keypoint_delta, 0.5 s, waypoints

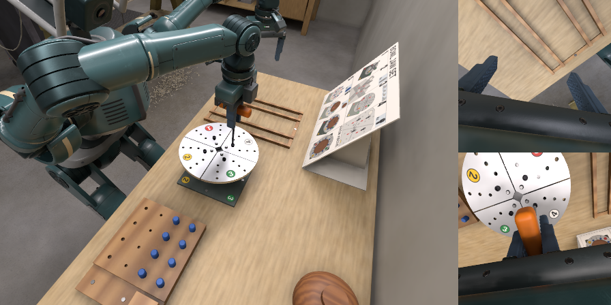R 32 420 483, 0 100 0, 50 0 87, 17. L 122 414 797, 1 100 1, -99 1 -15, 106. Base. Camera 617, 4 75 67, 100 -5 0

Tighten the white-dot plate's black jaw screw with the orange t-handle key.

R501501499528500515469500484 L500500500
